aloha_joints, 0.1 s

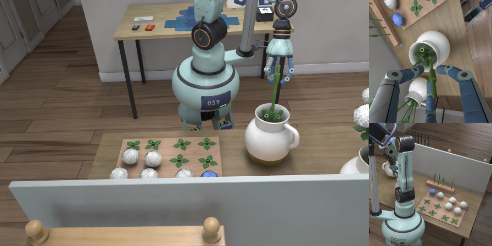R joints -37 -4 133 -34 43 -47, 313 141 321, 29 -17 -94, -28 92 -25, 31, tips 0 -24 147, 20 12 146, -20 12 147. Torso joints 285. Base. Camera 1179 -424 930, -76 18 -63, 28 96 -6
[-0.650, -0.076, 2.325, -0.602, 0.742, -0.818, 0.22, 0.000, -0.024, 0.147, 0.020, 0.012, 0.146, -0.020, 0.012, 0.147, 0.285, 0.000, 0.000, 0.000]

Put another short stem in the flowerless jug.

[-0.655, -0.082, 2.323, -0.597, 0.752, -0.822, 0.22, 0.000, -0.024, 0.146, 0.020, 0.012, 0.146, -0.021, 0.012, 0.147, 0.285, 0.000, 0.000, 0.000]
